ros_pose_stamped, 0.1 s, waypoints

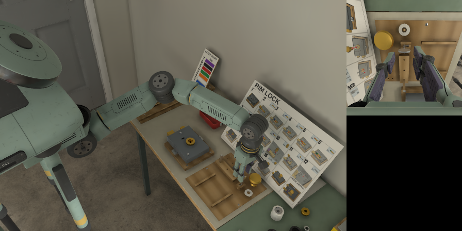R 648 -442 95, -1 -1 -100, -99 11 1, 38. Base. Camera 21 -814 1106, 43 55 -72, 77 -63 -1
pose: {position: {x: 0.6482, y: -0.4416, z: 0.0950}, orientation: {x: 0.668, y: -0.744, z: 0.001, w: 0.005}}
gripper: {position: 0.0377}
base: {forward: 0.0000, left: 0.0000, turn_left: 0.000}

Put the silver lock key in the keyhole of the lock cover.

pose: {position: {x: 0.6481, y: -0.4421, z: 0.0760}, orientation: {x: 0.666, y: -0.746, z: 0.001, w: 0.002}}
base: {forward: -0.0003, left: 0.0000, turn_left: 0.000}
